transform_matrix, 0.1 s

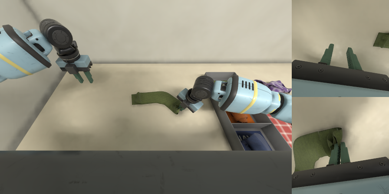R 469 -199 827, 13 12 -99, -75 -64 -17, 4. L 531 287 984, 1 1 -100, 1 -100 -1, 36. Base. Head 0 54. Camera 165 0 1348, 59 0 -81, 0 -100 0
right matrix: 0.651 -0.748 0.126 0.469 -0.759 -0.641 0.118 -0.199 -0.008 -0.172 -0.985 0.827; gripper: 0.004
left matrix: 1.000 0.009 0.007 0.531 0.008 -1.000 0.005 0.287 0.007 -0.005 -1.000 0.984; gripper: 0.036
base: 0.000 0.000 0.000
head: 0.001 0.940

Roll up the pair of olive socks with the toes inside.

right matrix: 0.659 -0.752 0.037 0.475 -0.753 -0.657 0.041 -0.195 -0.006 -0.054 -0.999 0.839; gripper: 0.000
left matrix: 1.000 0.008 0.007 0.531 0.008 -1.000 0.005 0.287 0.007 -0.005 -1.000 0.984
